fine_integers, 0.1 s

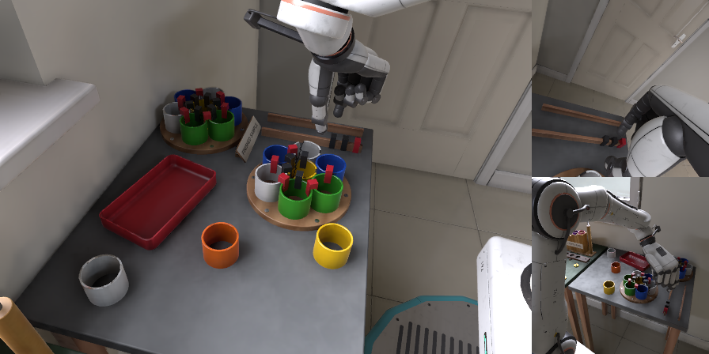R 527 -148 101, -1 -7 -100, -27 -96 7, 23, tips 21 35 176, 21 98 178, 9 62 104, -14 57 92, -30 56 82. Base. Camera 432 476 493, 25 -70 -67, -93 -37 5
52708,-14781,10066,30446,-4166,-81,2323,2095,3538,17641,2121,9798,17791,897,6184,10358,-1416,5719,9248,-3036,5622,8200,0,0,0

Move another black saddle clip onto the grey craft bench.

53749,-11172,10398,30064,-6634,-259,2295,2111,3520,17645,2099,9748,17781,890,6202,10499,-1415,5720,9355,-3023,5631,8329,-13,-2,0
